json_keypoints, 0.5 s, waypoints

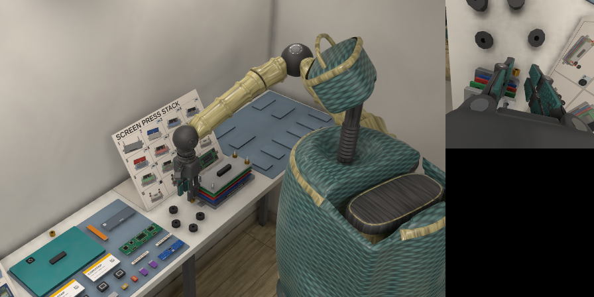R 567 195 56, 0 -1 -100, 93 36 0, 32. Base. Camera -717 855 1306, 68 -43 -59, -52 -85 1
{"arm": {"points": [567.3, 196.0, 176.1, 543.0, 185.9, 56.2, 591.6, 204.7, 56.1]}, "base": [0.0, 0.0, 0.000]}

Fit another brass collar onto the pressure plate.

{"arm": {"points": [566.1, 195.6, 142.4, 542.1, 185.7, 22.4, 590.7, 204.3, 22.5]}}
